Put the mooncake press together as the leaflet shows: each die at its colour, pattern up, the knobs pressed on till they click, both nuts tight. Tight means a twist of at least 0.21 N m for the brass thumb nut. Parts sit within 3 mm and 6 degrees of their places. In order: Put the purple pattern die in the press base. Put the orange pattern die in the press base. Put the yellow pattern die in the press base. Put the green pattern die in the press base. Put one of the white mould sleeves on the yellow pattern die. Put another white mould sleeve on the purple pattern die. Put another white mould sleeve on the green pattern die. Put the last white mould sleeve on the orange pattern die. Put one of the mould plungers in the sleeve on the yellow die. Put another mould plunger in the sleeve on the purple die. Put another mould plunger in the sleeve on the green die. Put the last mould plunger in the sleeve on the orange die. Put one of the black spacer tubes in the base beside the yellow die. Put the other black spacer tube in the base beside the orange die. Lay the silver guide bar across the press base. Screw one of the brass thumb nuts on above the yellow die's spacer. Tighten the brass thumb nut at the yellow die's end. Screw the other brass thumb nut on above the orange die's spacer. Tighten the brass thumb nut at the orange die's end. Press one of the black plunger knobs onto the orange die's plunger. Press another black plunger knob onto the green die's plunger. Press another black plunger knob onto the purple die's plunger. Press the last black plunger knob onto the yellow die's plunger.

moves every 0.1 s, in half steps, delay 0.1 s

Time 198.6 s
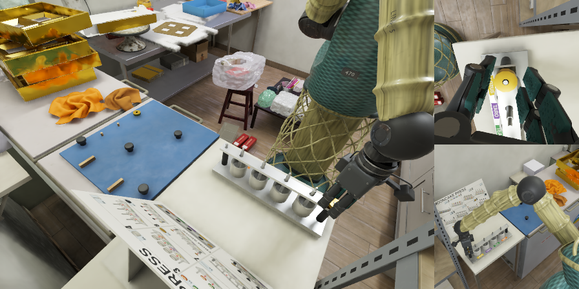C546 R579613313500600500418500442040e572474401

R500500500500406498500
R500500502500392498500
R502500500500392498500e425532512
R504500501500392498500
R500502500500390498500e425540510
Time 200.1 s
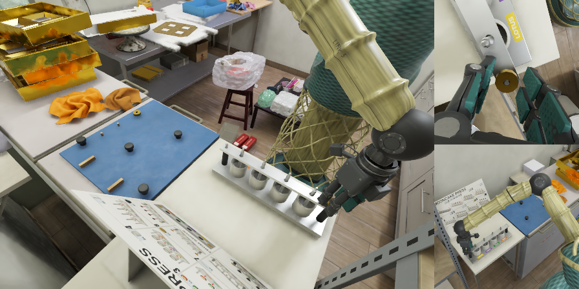C546 R579613313500600500590500544040e524505407

R502500500500392498500e470540505
R502500499500390498500
R500502500500390498500e474540504
R500502500500392500500e476540504
R502500500500394500500
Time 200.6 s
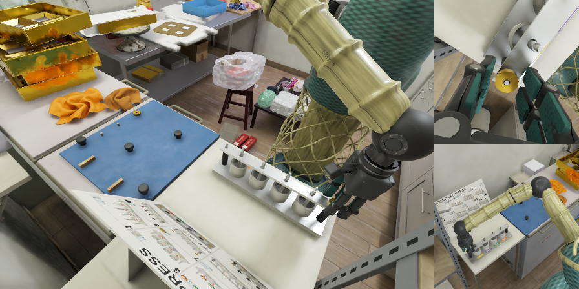C546 R579613313500600500510500600040e517516408

R502500500500396498500e483532502
R502500500500396498500
R500500500500396498500e485532502
R500500500500396500500e485532502
R502500499500404500500
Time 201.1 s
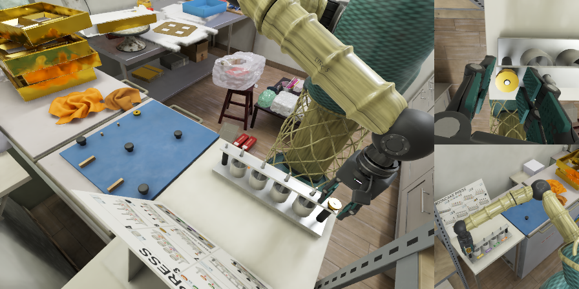C546 R579613313500600500423500564040e514524409

R502500499500440500500
R502500500500478500500
hold
hold
R500500500500500500460
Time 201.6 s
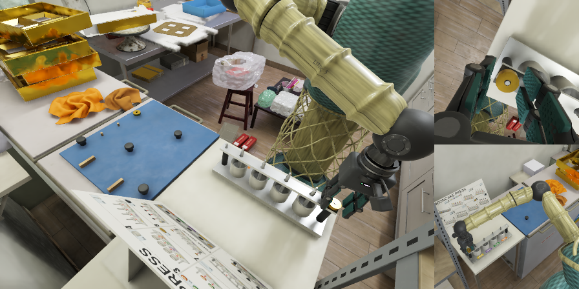C546 R579613313500600500409500541040e513525409

hold
hold
hold
R502500499500508498500e498506501
R502500499500544500500e500498502
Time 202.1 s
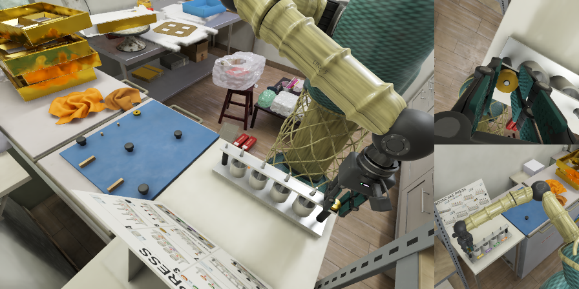C546 R579613313500600500410500543025e513525409

R502500500498582500500
R502500500498602500500e510472500
R502500500500604502500e513472499
R502500500500606502500
R502500500500606502500e517466498
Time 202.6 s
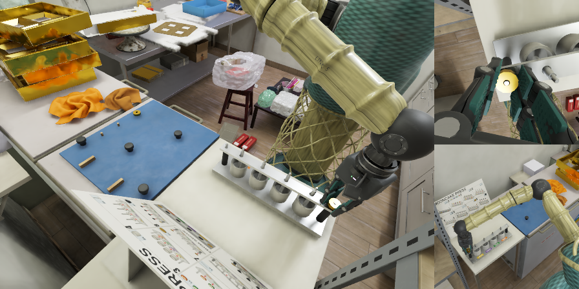C546 R579613313501600500475500597025e516518409

R502500500500604502500e517468498
R502500500500604502500e519468497
R502500500501604502500
R502500500501604502500e526462494
R502498500501606502500e528462495
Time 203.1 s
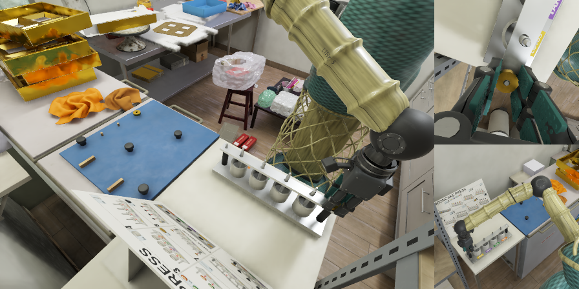C546 R579613313501600499566500575025e521510408

R500498500501606502500
R500498500501604502500e534458494
R500498500501604502500e535460492
R500498500501604502500e539458493
R500498500501604502500e543456492
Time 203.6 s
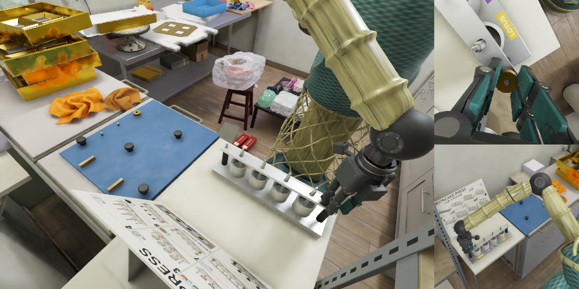C546 R579613313501600499599499487025e529499407

R500498500501606502500e548456491
R500498500501604502500
R500498500503604503500e556456489
R500498500503604503500e556458489
R500498500503604503500e563458489
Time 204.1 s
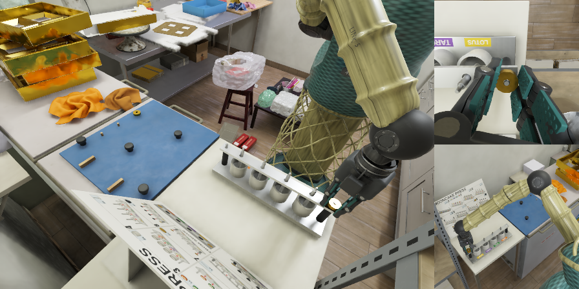C546 R579613313501600499545499411025e542487405

R500498500503604503500e567460488
R500498500503604505500e571462489
R500496500503604503500
R498496500501606502500e577466488
R498496500501600502500
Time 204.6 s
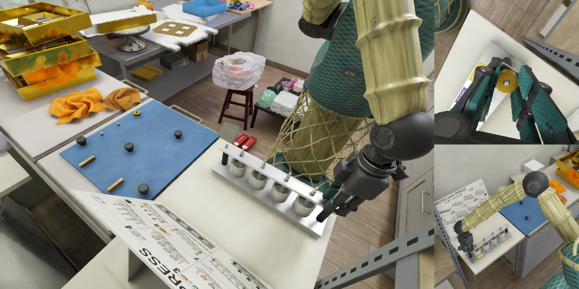C546 R579613313501600499452500412025e560478403

R498496500501564502500
hold
hold
hold
R498494500500504500515
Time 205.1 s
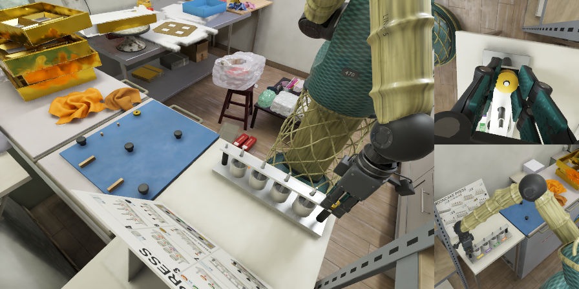C546 R579614313500600500431500428025e566476401

hold
hold
hold
hold
hold
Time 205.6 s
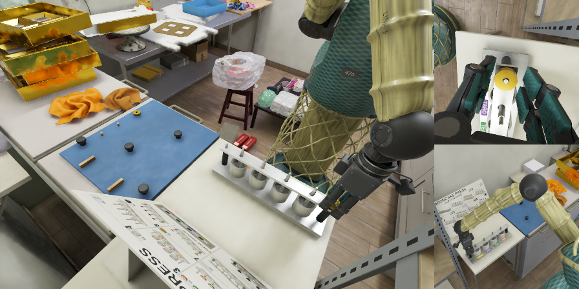C546 R579613313500600500429500429040e566475402

hold
R500470502e497486514
R495442505500498500500e493472529
R475426518500494500500e478462546
R452434537500490500500e459464558
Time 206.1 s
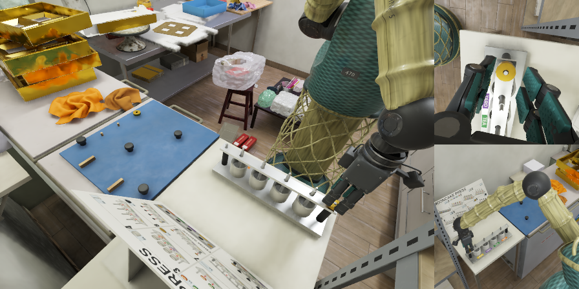C546 R577603315500600500431500428040e564470408

R428458550500482500500e441474562
R413486559502476500500e429488561
R410498562502474499500e425496560
R410500562500472498500e425498562
R412498563500470500500e424500564
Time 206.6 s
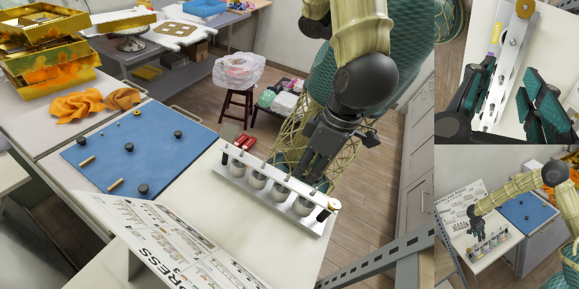C546 R555598330501600500448500415040e546466424

R412500565502468500500e426506566
R410500564502466500500e427510568
R410500562500464500500e428512573
R410498562500462500500e428516575
R412500565502460500500e432520576
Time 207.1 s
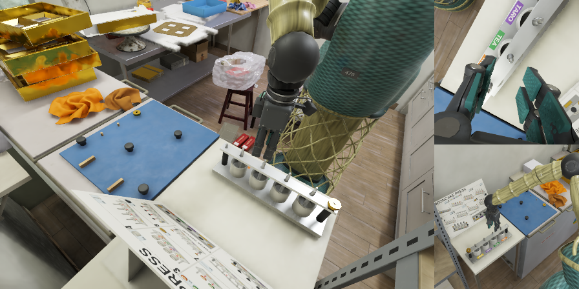C546 R530597347500600500478500402040e525469444

R410502562502458500500e436524577
R413502561500458500500e437528577
R413508561500460500500e439532578
R412514563500460500500e445536573
R412520563502458500500e447540571
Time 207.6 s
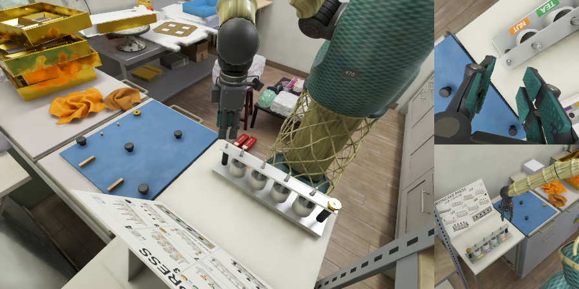C546 R506599364501600500517499401040e508477465

R415522561502458500500e450542570
R415522559500458500500e454544569
R413522561500460500500e460544568
R413522561500460502500e463546567
R413522561500460502500e467544566
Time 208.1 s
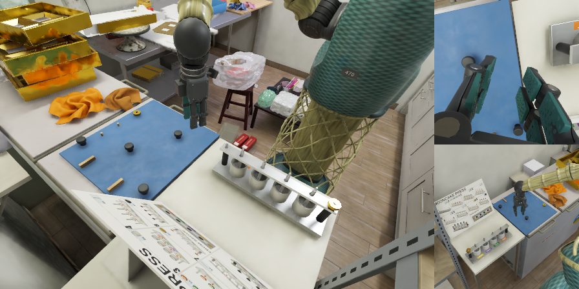C546 R482605380500600500553499415040e496490485

R413522561500460500500e470544563
R415522561502462500500e473546559
R415522561501464502500e478546556
R413522559500464502500e481544553
R413520561500466500500e484542549
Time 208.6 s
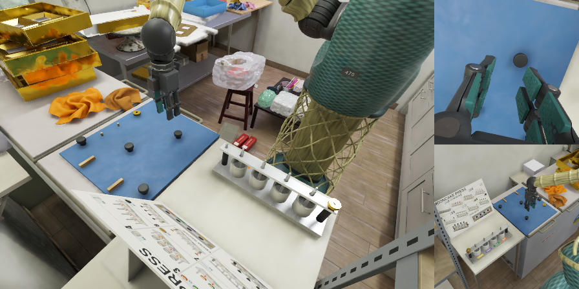C546 R458612397500600500579500439040e489502501

R415520561500468500500e485542546
R413522561500470500500e485544542
R413522559500472502500e489538536
R416528557500476502500e489538528
R422534555501478502500e489538520
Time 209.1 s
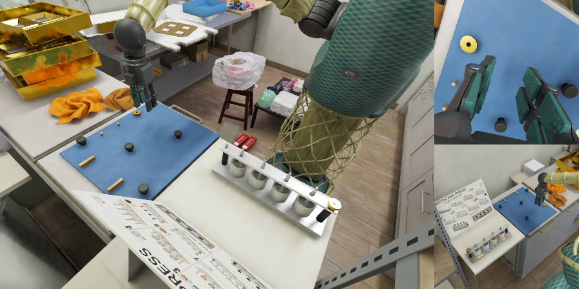C546 R434618413501600499593499462040e485514512

R435534546501484502500
R452530534500490502500
R475516517500494502500
hold
hold
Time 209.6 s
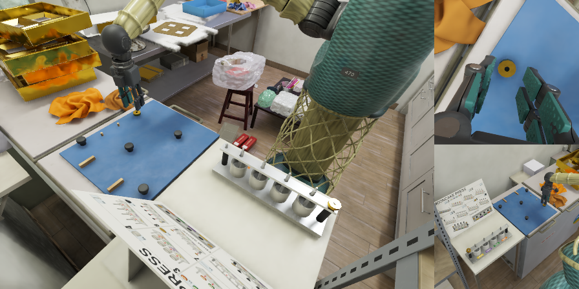C546 R423625421500600500596500471040e483519514

hold
hold
hold
R500526500500500500505
R500550502
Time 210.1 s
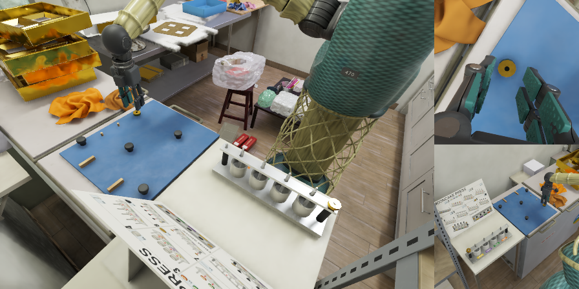C546 R423626421500600500596500471040e483520513

R501554502e490524489
R502540500e493520494
R502520500
hold
hold
